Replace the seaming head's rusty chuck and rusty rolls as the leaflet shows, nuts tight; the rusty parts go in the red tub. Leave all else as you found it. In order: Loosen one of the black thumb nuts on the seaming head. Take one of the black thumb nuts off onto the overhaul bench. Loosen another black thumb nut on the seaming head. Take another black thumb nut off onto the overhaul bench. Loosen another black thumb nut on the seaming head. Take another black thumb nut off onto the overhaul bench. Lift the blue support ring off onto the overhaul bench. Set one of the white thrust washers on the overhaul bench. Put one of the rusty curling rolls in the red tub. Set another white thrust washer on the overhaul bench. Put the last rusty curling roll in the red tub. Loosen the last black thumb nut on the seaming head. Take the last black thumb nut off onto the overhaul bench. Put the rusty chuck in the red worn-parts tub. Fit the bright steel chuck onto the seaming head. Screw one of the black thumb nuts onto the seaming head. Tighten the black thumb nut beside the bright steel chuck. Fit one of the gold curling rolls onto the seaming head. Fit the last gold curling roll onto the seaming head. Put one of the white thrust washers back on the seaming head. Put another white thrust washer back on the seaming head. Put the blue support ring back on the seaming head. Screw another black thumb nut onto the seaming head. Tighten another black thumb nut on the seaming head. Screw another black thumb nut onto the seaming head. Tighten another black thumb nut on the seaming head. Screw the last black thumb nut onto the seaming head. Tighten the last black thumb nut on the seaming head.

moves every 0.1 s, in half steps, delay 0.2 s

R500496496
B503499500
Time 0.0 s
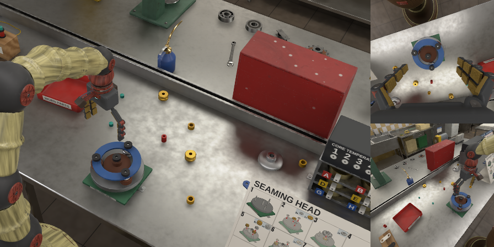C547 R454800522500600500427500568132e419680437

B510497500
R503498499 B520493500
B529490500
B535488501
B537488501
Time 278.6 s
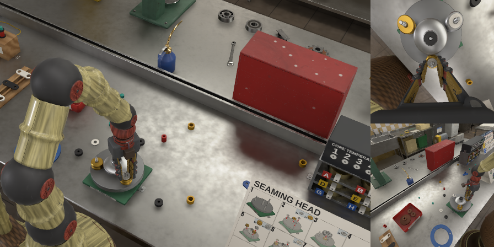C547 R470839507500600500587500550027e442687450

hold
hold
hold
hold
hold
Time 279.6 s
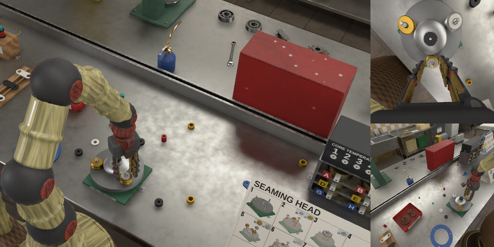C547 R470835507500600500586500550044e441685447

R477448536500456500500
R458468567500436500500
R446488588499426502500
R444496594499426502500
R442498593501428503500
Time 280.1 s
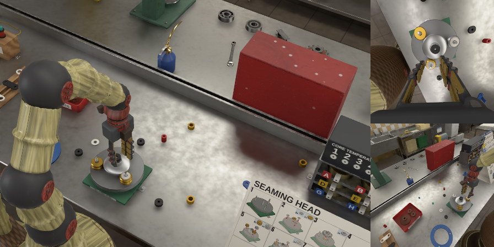C547 R464825516501600500564499577044e437683445

R441496591502430501500
R441496589502430501500
R441498591501428503500
R442500593501428503500
R444504594503426503500
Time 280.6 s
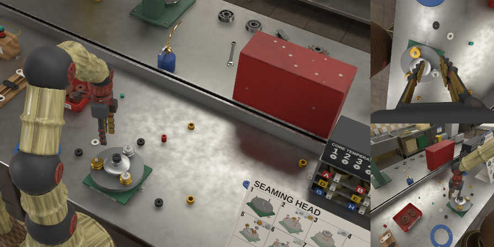C547 R449825539501600499508501600044e436687460

R449526581504420501500
R458554563502414501500
R475584535502416501500
R490598515501424503500
R500594500504436501500
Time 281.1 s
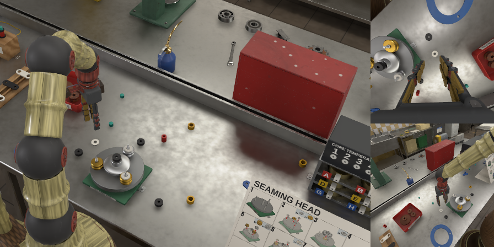C547 R436835560501600499437501578044e432697481

R501576496504450501500
R500554494502470501500
R500536496502486501500
R501518496
R501504496
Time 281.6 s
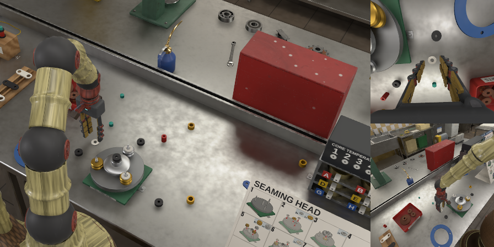C547 R436852560500600499414500550044e432704490

hold
hold
hold
hold
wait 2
R500506500
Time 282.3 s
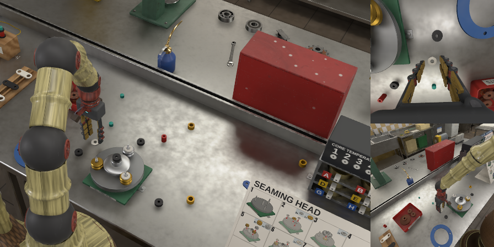C547 R436854560500600500413500550044e432705491

R502514501
R502518501
R501516498
R499514497
R500512496
R501506498
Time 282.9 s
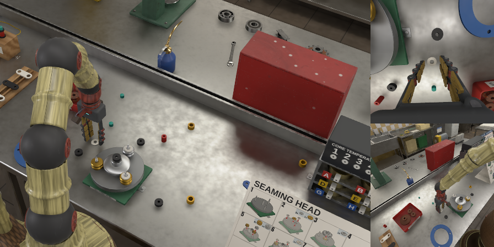C547 R436858561500600500413500550044e433708494

R501502496
hold
hold
R500498496500500500475
hold
hold
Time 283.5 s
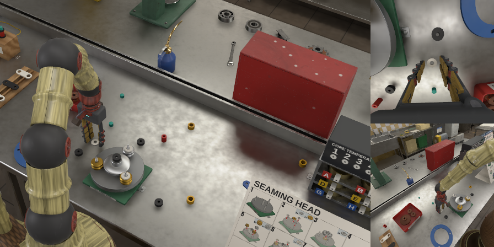C547 R436859561500600500413500550044e433709494

hold
hold
hold
hold
hold
